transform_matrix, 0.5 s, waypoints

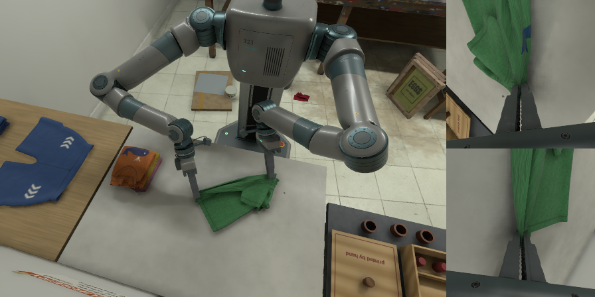R 606 -139 29, 50 29 -82, 71 41 58, 5. L 455 121 29, 50 28 -82, -71 -41 -58, 4. Base. Camera 882 56 875, -50 -15 -85, -25 97 -2
right matrix: -0.497 0.708 0.501 0.606 0.868 0.407 0.285 -0.139 -0.002 0.577 -0.817 0.029; gripper: 0.005
left matrix: 0.496 -0.709 0.500 0.455 -0.868 -0.407 0.285 0.121 0.001 -0.575 -0.818 0.029; gripper: 0.004
base: 0.000 0.000 0.000

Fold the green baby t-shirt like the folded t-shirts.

right matrix: -0.497 0.708 0.502 0.603 0.868 0.408 0.283 -0.140 -0.004 0.576 -0.818 0.025; gripper: 0.000
left matrix: 0.498 -0.709 0.500 0.452 -0.867 -0.409 0.284 0.122 0.003 -0.575 -0.818 0.025; gripper: 0.000
